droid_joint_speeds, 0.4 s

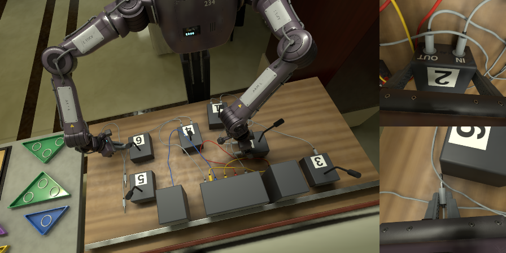R joints 72 70 -123 67 -51 40 -21, 320 -471 16, -17 47 -87, 94 35 0, 13. L joints 87 6 -129 79 -69 -2 72, 465 126 53, 2 33 -95, -100 6 0, 110. Torso joints 827. Base. Camera 803 -125 976, -47 1 -88, 19 98 -9

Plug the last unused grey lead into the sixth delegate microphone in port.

[0.00, 0.00, 0.00, 0.00, 0.00, 0.00, 0.00, 1.00, 0.00, -0.01, 0.00, -0.01, -0.01, 0.00, 0.00, 0.11, 0.000, 0.000, 0.000, 0.000]
